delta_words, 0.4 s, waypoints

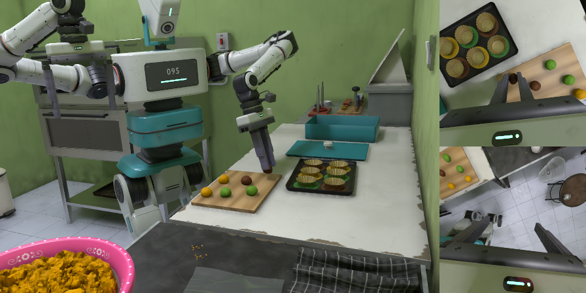R -353 145 931, 0 100 0, -83 0 -56, 128. L 125 375 1077, 22 96 -19, -65 0 -76, 25. Base. Camera 438, -2 28 96, 100 7 0

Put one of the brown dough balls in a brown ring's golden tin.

R right 0 L up 6 tipaway 0 open 1 B500500500
